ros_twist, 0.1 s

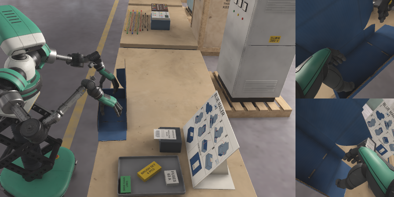R 574 -187 115, -3 0 -100, 99 14 -3, 63, tips 15 10 125, 21 85 125, 4 90 125, -13 90 121, -28 91 109. L 532 48 106, -8 -23 -97, -98 18 4, 67, tips 15 -6 125, 21 -88 125, 4 -88 125, -12 -89 121, -27 -91 109. Base. Camera 744 -1351 1012, 2 83 -56, 100 0 4

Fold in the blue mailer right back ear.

right_twist: {linear: {x: 0.149, y: -0.102, z: -0.075}, angular: {x: -0.02, y: 0.05, z: -0.15}}
right_gripper: {position: 0.066}
right_thumb: {thumb_x: 0.000, thumb_y: -0.042, thumb_z: 0.002}
right_index: {index_x: 0.000, index_y: 0.026, index_z: 0.002}
right_middle: {middle_x: -0.001, middle_y: -0.012, middle_z: 0.000}
right_ring: {ring_x: 0.000, ring_y: 0.000, ring_z: 0.000}
right_little: {little_x: 0.000, little_y: 0.000, little_z: 0.000}
left_twist: {linear: {x: 0.091, y: -0.084, z: -0.164}, angular: {x: 0.68, y: -0.03, z: -0.18}}
left_gripper: {position: 0.068}
left_thumb: {thumb_x: 0.000, thumb_y: 0.000, thumb_z: 0.000}
left_index: {index_x: 0.000, index_y: 0.000, index_z: 0.000}
left_middle: {middle_x: 0.000, middle_y: 0.000, middle_z: 0.000}
left_ring: {ring_x: 0.000, ring_y: 0.000, ring_z: 0.000}
left_little: {little_x: 0.000, little_y: 0.000, little_z: 0.000}
cmd_vel: {linear: {x: 0.000, y: 0.000}, angular: {z: 0.00}}
